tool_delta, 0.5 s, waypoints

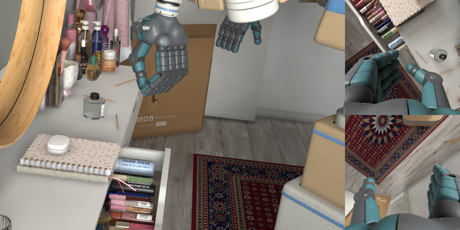R 337 511 2036, 0 100 0, -74 0 -67, 156, tips 0 -96 181, 43 93 184, 14 93 184, -14 93 184, -43 93 184. L -7 452 1273, -11 99 -7, -81 -5 58, 17, tips 0 23 180, 43 -20 183, 14 -20 183, -14 -20 183, -43 -20 183. Camera 605, 4 39 92, 99 -11 0

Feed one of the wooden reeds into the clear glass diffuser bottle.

R500500500500500500500 L493572562511492440499t500500500i500500500m500500500r500500500l500500500
